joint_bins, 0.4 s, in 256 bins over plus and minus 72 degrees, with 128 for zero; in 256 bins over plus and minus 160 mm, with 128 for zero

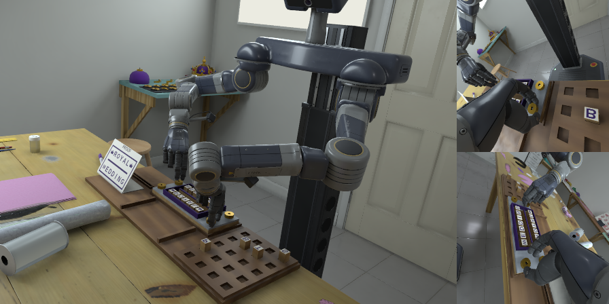R joints 75 73 -101 119 76 -49 -11, 396 -158 72, 4 5 -100, 60 80 6, 28, tips 15 25 124, 23 68 125, 7 69 126, -10 41 66, -22 39 59. L joints 24 73 -85 59 112 -97 -105, 465 92 50, -5 -4 -100, 77 64 -6, 20, tips 13 -30 122, 23 -61 124, 8 -69 126, -10 -43 56, -22 -42 51. Torso joints 487. Base. Camera 1062 742 530, -66 -69 -32, -74 66 10

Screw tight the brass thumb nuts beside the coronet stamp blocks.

129 126 126 127 126 129 127 76 128 128 128 128 128 128 128 128 128 128 128 128 128 128 128 143 123 127 148 125 152 162 13 128 128 128 128 129 127 128 128 128 128 128 128 128 128 128 129 128 128 128
